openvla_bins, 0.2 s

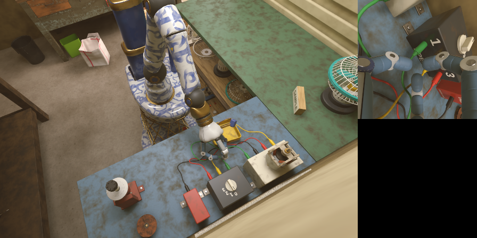R 164 148 724, 43 88 19, -62 44 -65, 18, tips 0 -17 133, 14 8 133, -16 9 133. Base. Camera 775, -7 -50 -86

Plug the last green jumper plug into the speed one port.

123 123 125 129 127 129 31 128 128 128 128 128 128 128 128 128 128 128 128
